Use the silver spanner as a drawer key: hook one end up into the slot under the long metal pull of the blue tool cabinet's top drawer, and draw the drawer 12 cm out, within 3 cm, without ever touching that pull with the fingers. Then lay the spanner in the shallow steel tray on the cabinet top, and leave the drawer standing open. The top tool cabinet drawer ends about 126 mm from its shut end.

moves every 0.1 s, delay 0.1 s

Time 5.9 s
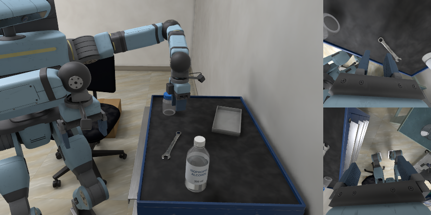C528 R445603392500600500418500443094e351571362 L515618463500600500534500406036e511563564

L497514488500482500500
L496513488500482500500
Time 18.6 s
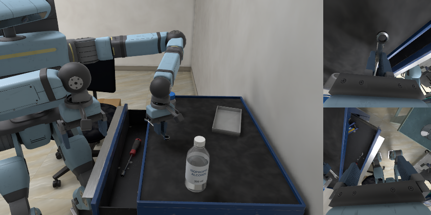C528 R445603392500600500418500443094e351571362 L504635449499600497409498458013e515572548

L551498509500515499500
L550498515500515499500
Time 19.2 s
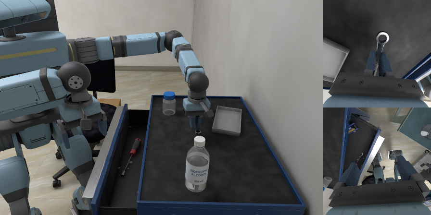C528 R445603392500600500418500443094e351571362 L535635459499600496401499490013e514574557

L546501527500516499500e497504511
L546501527500516499500e498502507
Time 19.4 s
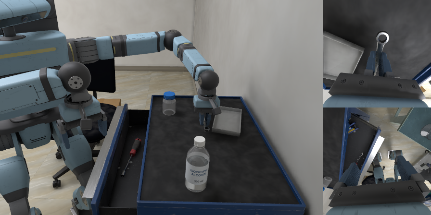C528 R445603392500600500418500443094e351571362 L548635466499600496400499505013e513575561

L544501526500515500500e499500503
L540500524500513500500
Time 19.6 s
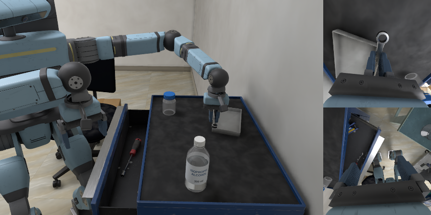C528 R445603392500600500418500443094e351571362 L556635471499600496401499514013e513575561

L530500518500510499500
L519501511500507499500
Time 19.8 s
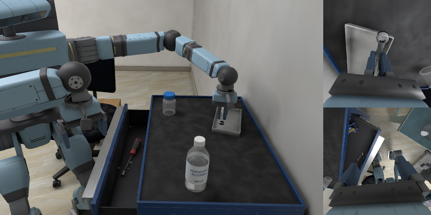C528 R445603392500600500418500443094e351571362 L565635476498600496403499524013e513575562

L509500505
hold
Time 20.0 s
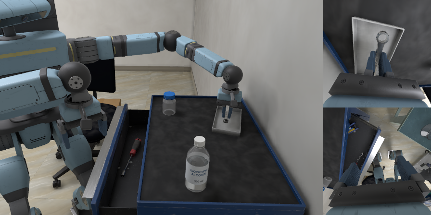C528 R445603392500600500418500443094e351571362 L569636479498600496404499530013e513575561

hold
hold
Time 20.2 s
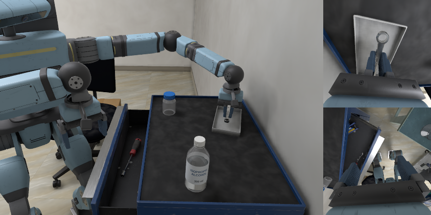C528 R445603392500600500418500443094e351571362 L570636479498600496405500530013e513575561

L500504499
L500509499
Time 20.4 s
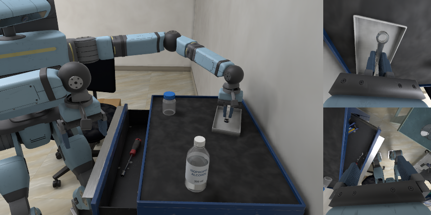C528 R445603392500600500418500443094e351571362 L570636479498600496405500530013e513575561

L500515500
L500519500
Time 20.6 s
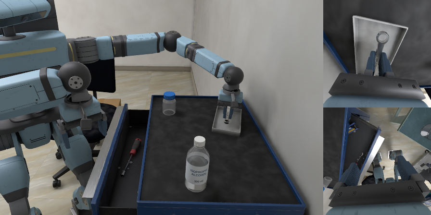C528 R445603392500600500418500443094e351571362 L570637479498600496405500530013e513576561

L500517500
L500513500
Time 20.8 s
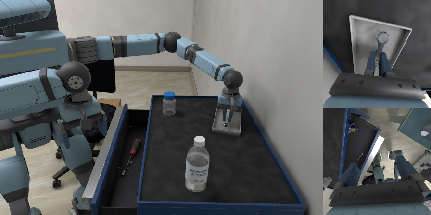C528 R445603392500600500418500443094e351571362 L570643479498600496405500530013e513577560

L500508500
L500504500
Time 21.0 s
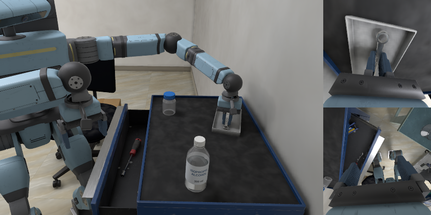C528 R445603392500600500418500443094e351571362 L570645479498600496405500530013e513578560

hold
L500501500499500500500
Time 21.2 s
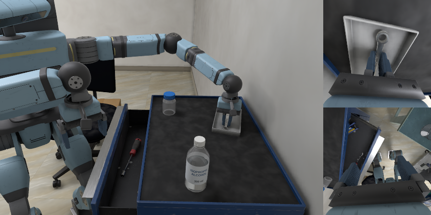C528 R445603392500600500418500443094e351571362 L570646479499600497405500530013e513578559

hold
hold
L500500500499500500515
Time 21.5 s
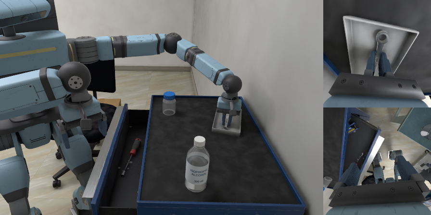C528 R445603392500600500418500443094e351571362 L570646479499600496405500530013e513578560

hold
hold
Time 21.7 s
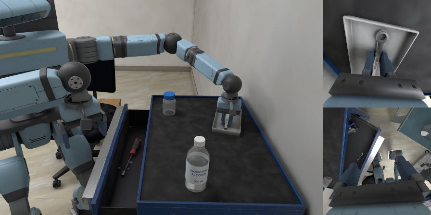C528 R445603392500600500418500443094e351571362 L570646479499600496405500530027e513578560

L500498500
L500494500
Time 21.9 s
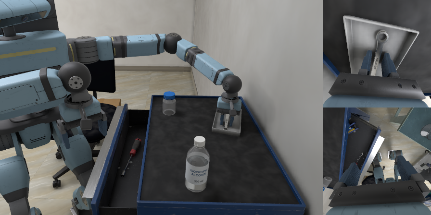C528 R445603392500600500418500443094e351571362 L570645479499600496405500530028e513578560

L499490500
L498482500
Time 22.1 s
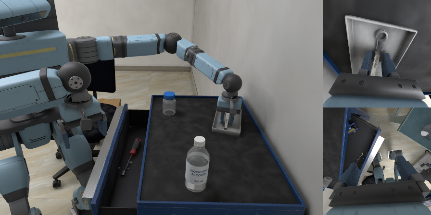C528 R445603392500600500418500443094e351571362 L570643479499600496405500530028e513577561

L497474501e498492505
L490468503
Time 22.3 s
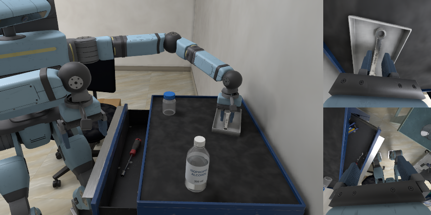C528 R445603392500600500418500443094e351571362 L570639479499600496405501530028e513577561

L482465506
L476465509
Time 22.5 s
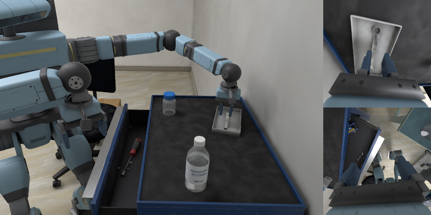C528 R445603392500600500418500443094e351571362 L567632480499600496405501530028e512575564

L474467509
L478475507
